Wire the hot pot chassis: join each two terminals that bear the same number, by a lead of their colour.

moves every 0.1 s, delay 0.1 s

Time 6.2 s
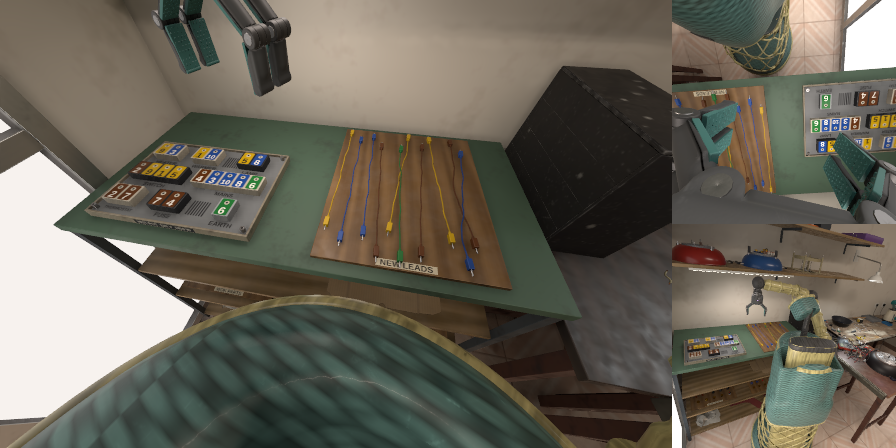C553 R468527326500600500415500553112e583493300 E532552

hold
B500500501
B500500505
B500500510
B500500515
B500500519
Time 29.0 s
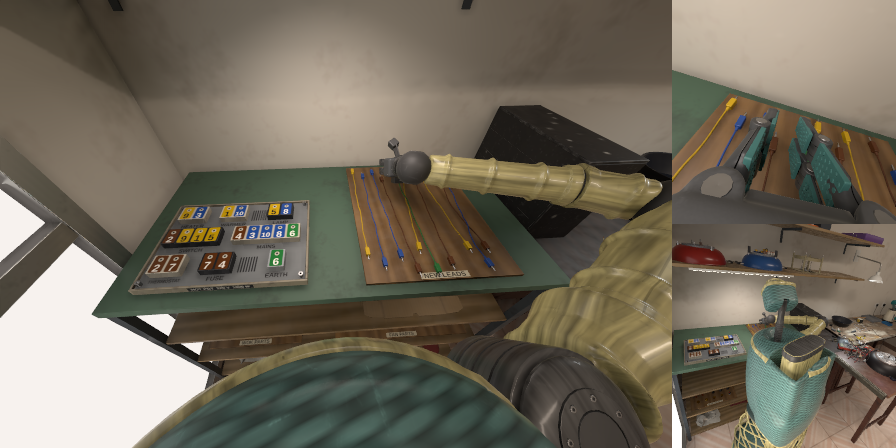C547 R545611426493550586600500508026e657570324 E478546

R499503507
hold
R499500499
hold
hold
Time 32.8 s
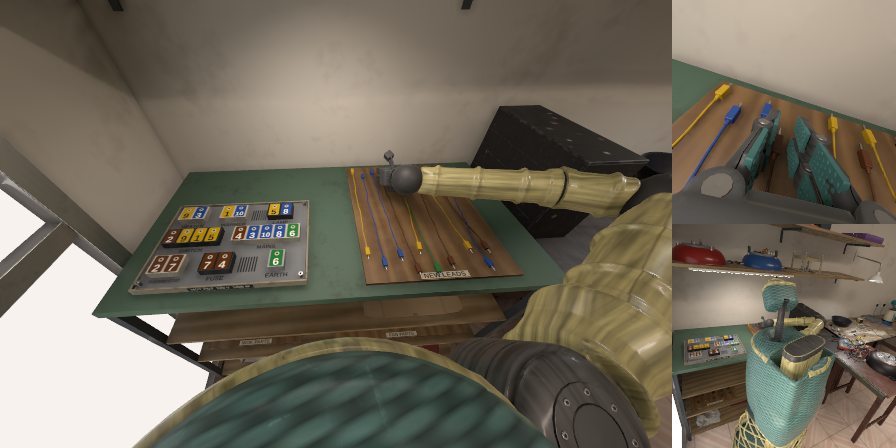C547 R545622430492550586600500510022e655571327 E478546

hold
R499499499
R499498498
R499499498
R499501499
hold
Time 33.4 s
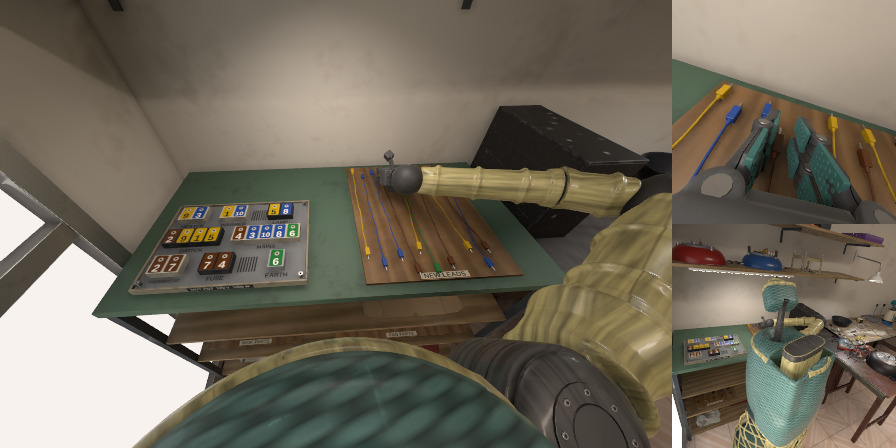C547 R545622430492550586600500510022e655571327 E478546

hold
R500500500500500500479
R500499499
R500491498
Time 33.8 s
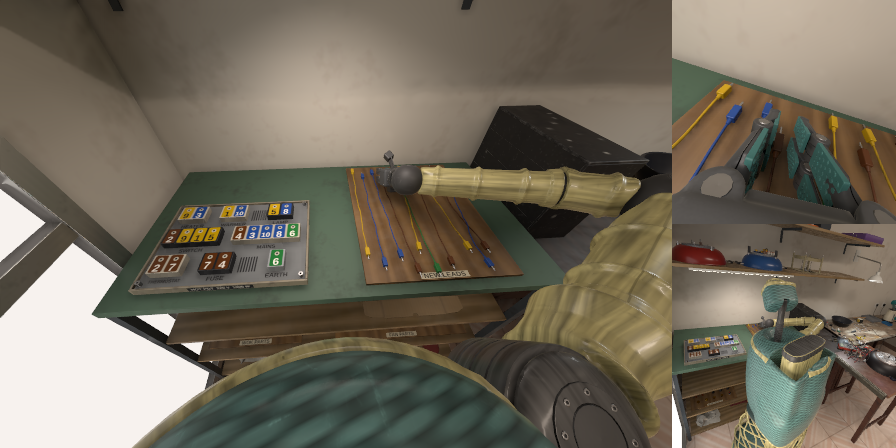C547 R545622429492550586600500510011e655571327 E478546

R499478497
R496462496
R493448495501500500500
R486442497504501500500
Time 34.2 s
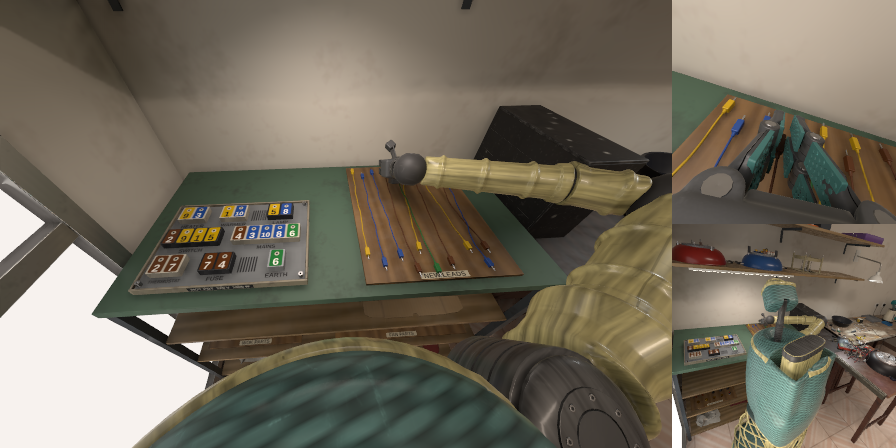C547 R544606428492549587600500510011e656568325 E478546

R479442500506501501500
R474443503508501501500
R473443503509501500500
R472443503509501500500
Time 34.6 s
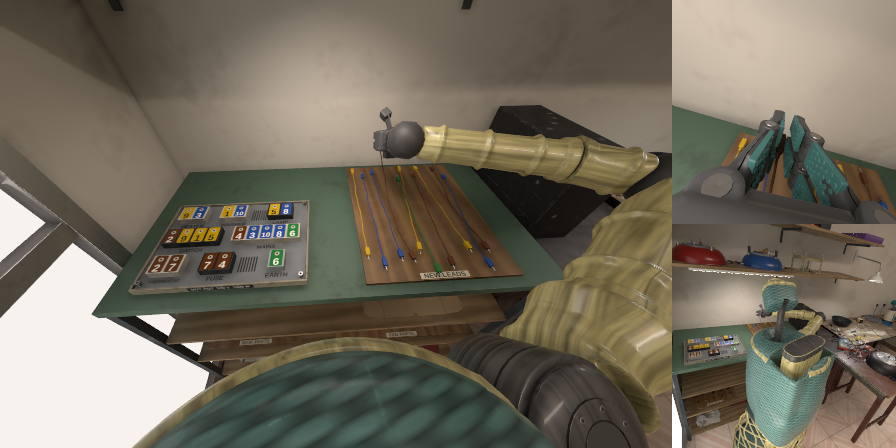C547 R535584428492541591600500508011e652562330 E478546

R471443503508501501500e479477520
R471443503508501501500
R471444504509501501500
R468449504508501501500
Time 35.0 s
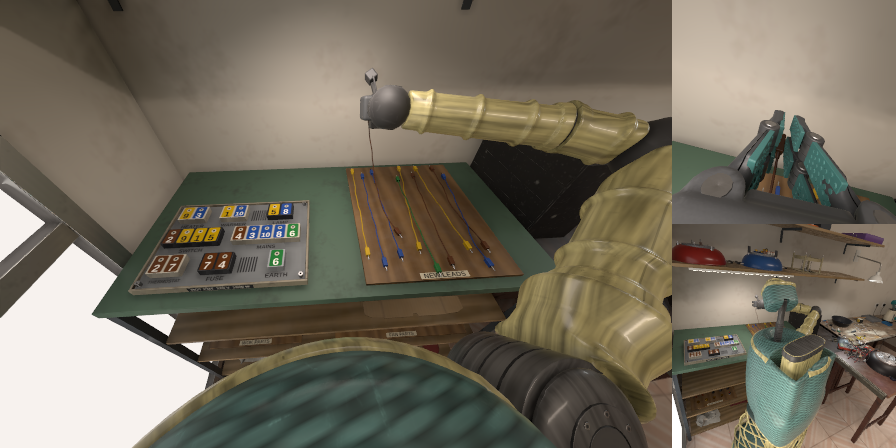C547 R522559430493530595600500507011e642551339 E478546

R462457503507501500500
R453470502505500500500
R443483502
R437491502501500500500e444476530
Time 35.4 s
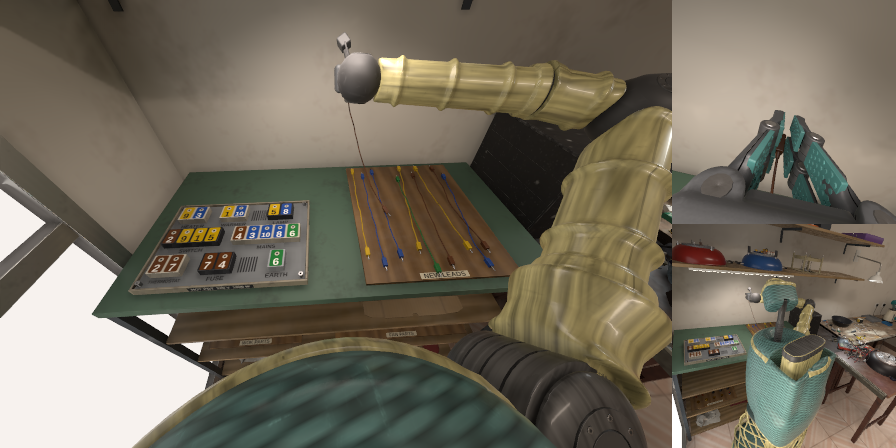C547 R501542432494521597600501506011e621534352 E478546

R435494502
R435495502
R435495501
R434496501
